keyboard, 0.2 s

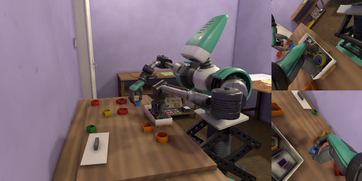R -5 366 1162, -1 100 0, -86 -1 -51, 25, tips 15 25 124, 24 65 126, 6 64 125, -10 42 57, -22 41 52. L 131 405 980, -1 100 -1, -7 -1 -100, 46, tips 13 -15 124, 24 -75 125, 7 -76 126, -10 -43 56, -22 -41 51. Base. Camera 1282, -1 24 97, 100 3 0

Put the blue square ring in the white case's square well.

R> r6 x15 little 0 1 -1 L> r13 z7 thumb 1 2 0 index 0 -2 0 middle 0 -2 0
